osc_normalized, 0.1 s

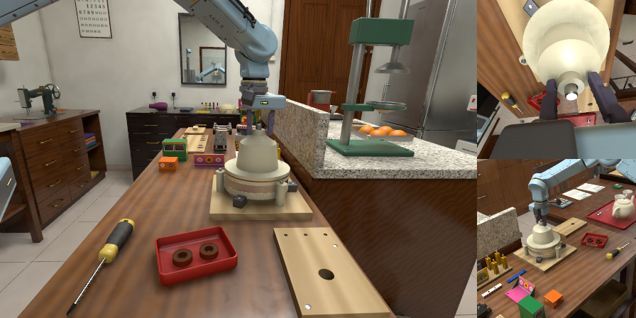R 699 -72 188, -1 0 -100, 86 -51 -1, 41. Base. Camera 323 -576 312, 53 79 -31, 84 -55 2

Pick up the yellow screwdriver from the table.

[0.004, 0.005, 0.038, 0.000, 0.000, 0.000, -0.14, 0.000, 0.000, 0.000]
